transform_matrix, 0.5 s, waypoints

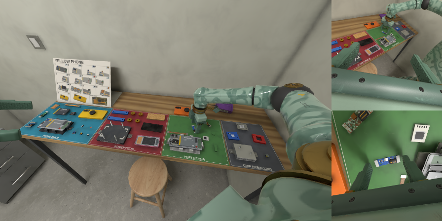R 448 -420 26, -1 0 -100, -93 37 1, 65. L 453 142 372, 1 -92 -39, -99 -5 9, 110. Base. Camera 126 -42 567, 64 -37 -67, -50 -87 0
right matrix: -0.372 -0.928 -0.012 0.448 -0.928 0.372 0.000 -0.420 0.004 0.011 -1.000 0.026; gripper: 0.065
left matrix: 0.102 -0.995 0.013 0.453 -0.387 -0.052 -0.920 0.142 0.916 0.089 -0.391 0.372; gripper: 0.110
base: 0.000 0.000 0.000

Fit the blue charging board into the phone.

right matrix: -0.372 -0.928 -0.005 0.448 -0.928 0.372 -0.005 -0.419 0.006 0.002 -1.000 0.014
left matrix: 0.102 -0.995 0.013 0.453 -0.387 -0.052 -0.921 0.142 0.916 0.089 -0.391 0.372
